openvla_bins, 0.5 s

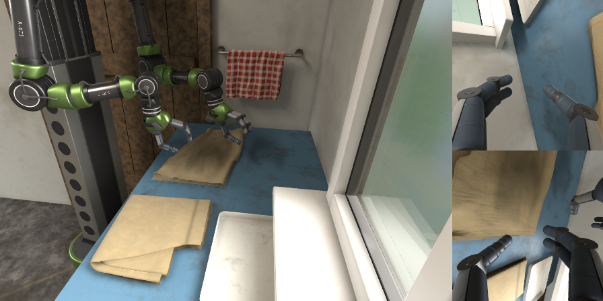R -161 -26 984, 63 63 45, 76 -63 -18, 50, tips 0 -34 146, 12 33 147, -12 33 147. L 58 -55 999, 66 73 -17, -43 55 72, 50, tips 0 34 145, 12 -33 146, -12 -33 147. Base. Camera 597, 2 -88 -48

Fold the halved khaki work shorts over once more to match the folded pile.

121 143 123 164 204 181 101 128 128 128 128 128 128 128 128 128 136 143 130 84 26 120 101 128 128 128 128 128 128 128 128 128 128 128 128
